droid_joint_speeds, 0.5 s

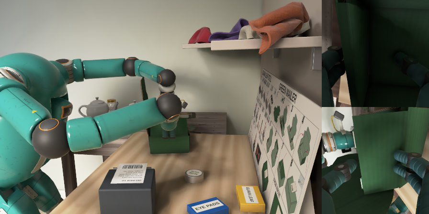R joints 73 59 -34 81 -53 71 -68, 571 -114 932, -3 90 -44, 2 -44 -90, 56, tips 0 -37 146, 12 35 146, -12 36 147. L joints 110 44 -81 81 -89 87 -27, 565 95 834, 0 8 -100, 3 -100 -8, 59, tips 0 38 145, 12 -38 146, -12 -38 146. Torso joints 393. Base. Camera 595 -1070 1192, -5 98 -21, 100 4 -4

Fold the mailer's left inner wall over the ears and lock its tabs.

[0.03, -0.10, 0.00, 0.06, 0.00, -0.12, 0.07, 0.57, 0.000, 0.000, 0.000, 0.000, 0.004, 0.000, 0.000, 0.000, 0.000, 0.00, 0.00, 0.00, 0.00, 0.00, 0.00, 0.00, 0.44, 0.000, 0.002, 0.000, 0.000, 0.000, 0.000, 0.000, 0.000, 0.000, 0.000, 0.000, 0.000, 0.000]
